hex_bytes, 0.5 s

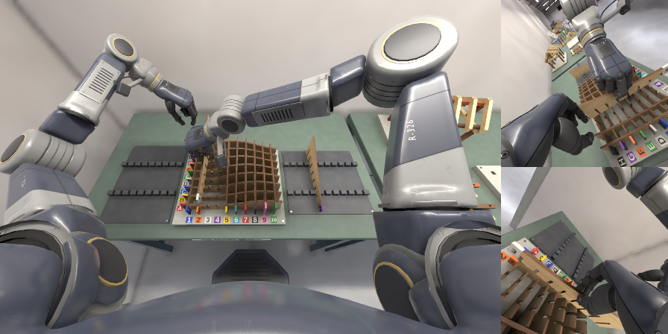R -162 462 348, -5 97 25, -100 -5 0, 1, tips 15 39 124, 24 54 125, 6 54 126, -10 42 56, -22 42 51. L -224 415 453, 0 100 -5, -100 0 0, 9, tips 15 -30 124, 15 -64 125, 6 -44 74, -10 -40 66, -22 -39 59. Base. Head 0 57. Camera 664, 0 84 54, 100 0 0

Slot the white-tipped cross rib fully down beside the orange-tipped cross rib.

818818851800800800FFF8008008008008008008008008008008008008008008007FE7FC800800800800E71800800800800800800800800800800800800800800800800800800800800
